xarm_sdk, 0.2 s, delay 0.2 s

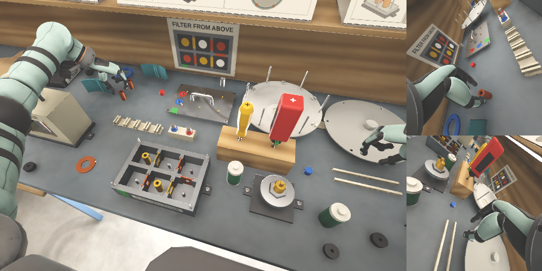R 457 -257 954, 0 0 -100, 46 89 0, 12, tips 12 22 105, 13 57 106, 6 36 62. L 571 472 903, 0 0 -100, -51 86 0, 18, tips 13 -18 104, 13 -60 105, 6 -37 62. Base. Head 17 46. Camera 141 23 1348, 56 20 -80, 28 -96 -4
right.set_servo_cartesian([457.0, -256.9, 954.2, -180.0, 0.2, 152.8])
right.set_gripper_position(132)
right.move_thumb(12.4, 21.5, 104.7)
right.move_index(13.1, 57.0, 105.5)
right.move_middle(5.6, 36.2, 62.3)
left.set_servo_cartesian([570.7, 472.0, 903.0, 180.0, 0.2, -149.6])
left.set_gripper_position(187)
left.move_thumb(12.6, -18.4, 104.3)
left.move_index(13.0, -60.4, 104.8)
left.move_middle(5.5, -37.1, 62.0)
base.move(0.0, 0.0, 0.0)
head.move(16.7, 45.9)

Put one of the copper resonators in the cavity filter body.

right.set_servo_cartesian([456.9, -256.9, 954.2, -180.1, 0.2, 152.7])
right.set_gripper_position(131)
right.move_thumb(12.2, 21.6, 104.8)
right.move_index(13.1, 56.8, 105.5)
right.move_middle(5.6, 36.3, 62.5)
left.set_servo_cartesian([572.1, 473.8, 887.2, 179.9, -0.3, -149.6])
left.set_gripper_position(188)
left.move_thumb(13.3, -17.8, 104.3)
left.move_index(13.0, -60.5, 104.8)
left.move_middle(5.5, -37.3, 61.6)
head.move(16.8, 45.9)
